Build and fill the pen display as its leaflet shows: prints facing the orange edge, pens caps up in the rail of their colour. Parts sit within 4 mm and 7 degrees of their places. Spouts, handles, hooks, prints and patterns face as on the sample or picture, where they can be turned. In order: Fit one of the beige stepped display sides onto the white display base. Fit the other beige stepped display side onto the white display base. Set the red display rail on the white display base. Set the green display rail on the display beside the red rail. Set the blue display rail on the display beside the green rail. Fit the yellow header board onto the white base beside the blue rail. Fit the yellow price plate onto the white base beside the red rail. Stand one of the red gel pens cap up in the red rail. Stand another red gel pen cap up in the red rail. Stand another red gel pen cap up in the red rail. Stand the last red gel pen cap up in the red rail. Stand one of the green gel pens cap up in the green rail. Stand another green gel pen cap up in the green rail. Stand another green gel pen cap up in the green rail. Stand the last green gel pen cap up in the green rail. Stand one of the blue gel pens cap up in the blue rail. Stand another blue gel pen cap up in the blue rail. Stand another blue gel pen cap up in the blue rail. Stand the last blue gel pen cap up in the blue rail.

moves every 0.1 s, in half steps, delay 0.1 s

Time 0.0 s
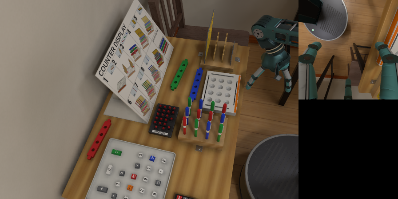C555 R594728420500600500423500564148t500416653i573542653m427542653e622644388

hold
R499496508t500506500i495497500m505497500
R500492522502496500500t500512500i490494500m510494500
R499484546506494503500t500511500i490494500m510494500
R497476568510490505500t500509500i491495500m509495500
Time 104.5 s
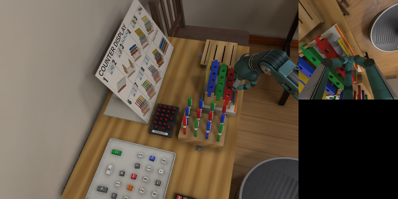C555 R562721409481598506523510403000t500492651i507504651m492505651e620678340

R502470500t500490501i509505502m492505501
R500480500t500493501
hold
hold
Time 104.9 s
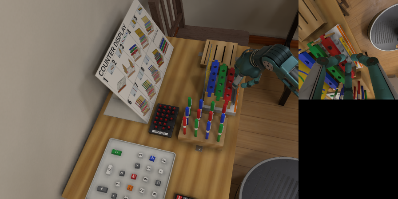C555 R563717409482598506523510403019t500482652i515509653m485509652e620677341

hold
hold
R500492500e500492500
R500478500e500478500
R500464500e500464500
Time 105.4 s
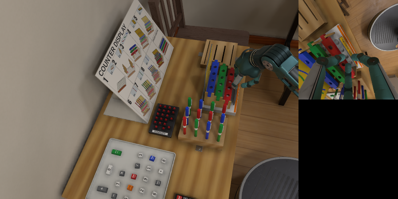C555 R562716409482598505523510403020t500482653i516509653m484509652e620676341

R500452500e500458500
R500446500e498456502
R500450500e498456502
R500456500e500456500
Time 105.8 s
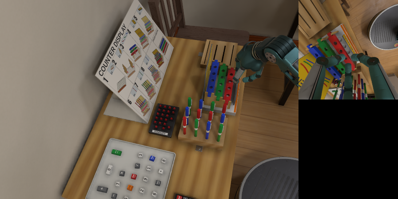C555 R562707409482598506523510403020t500482653i516509653m484509652e620669341

R500456500e500456500
R500458500e500456500
R500458500e500456500
R500458500e500456500
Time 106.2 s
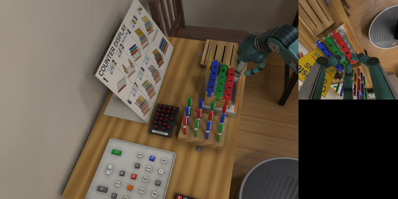C555 R562698409482598505523510403020t500482653i516509653m484509652e619660341

R500456500e500456500
R500460500e502456498
R500470500e502456496
R500486500
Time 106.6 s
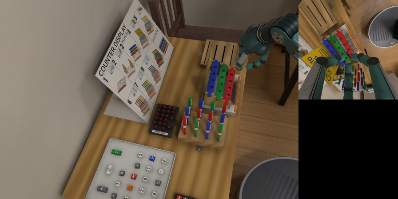C555 R562689409482598506523510403020t500482653i516509653m484509652e620651341

hold
hold
hold
R500498500
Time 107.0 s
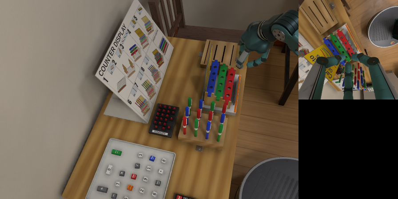C555 R562687409482598505523510403020t500482653i516509653m484509652e620648341

hold
R495500489
R488502477498500498500
R478504457499500494500
R466506440497500490500
